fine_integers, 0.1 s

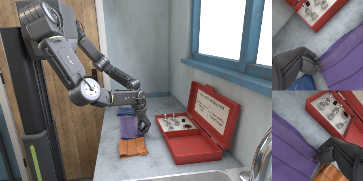R 424 -65 25, -47 0 -88, 88 0 -47, 0, tips 12 36 105, 16 46 106, 4 46 106, -10 38 102, -23 40 92. L 423 149 26, -47 0 -88, -88 -1 47, 0, tips 13 -37 102, 19 -47 105, 3 -45 104, -10 -42 102, -23 -44 92. Base. Camera 348 -926 514, 8 96 -28, 99 -9 -5
42396,-6472,2539,-19458,-19525,4907,0,1172,3621,10452,1569,4636,10644,385,4576,10576,-1042,3816,10224,-2272,4003,9187,42285,14896,2574,19549,-19440,-4857,0,1345,-3691,10238,1869,-4717,10486,344,-4542,10364,-1038,-4247,10193,-2319,-4413,9197,0,0,0

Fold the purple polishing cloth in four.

42453,-6463,2795,-19434,-19499,4941,0,1322,4021,10152,1719,4486,10494,385,4726,10425,-1142,4617,10324,-2472,4753,9287,42389,14915,2852,19559,-19451,-4826,0,1338,-3641,10139,1707,-4617,10389,344,-4990,10413,-1038,-4897,10293,-2369,-4963,9197,5,-6,-1
